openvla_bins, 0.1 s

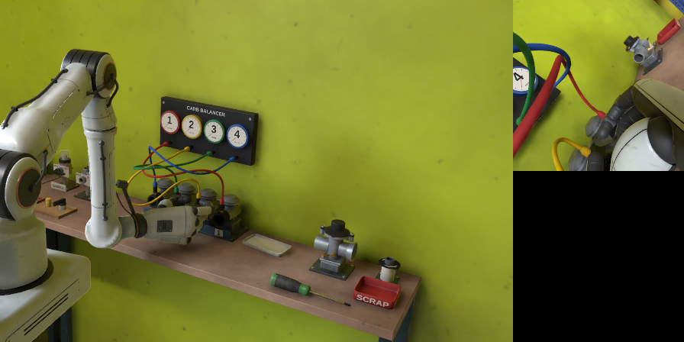R -169 85 1670, 33 -27 90, 94 17 -30, 11, tips 25 44 155, 25 90 157, 8 62 105, -14 57 93, -30 56 83. Base. Camera 724, 7 -95 -32

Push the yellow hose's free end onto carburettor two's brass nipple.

126 131 114 127 128 128 20 128 128 128 128 128 128 128 128 128 128 128 128 128 127 129 128 128 128
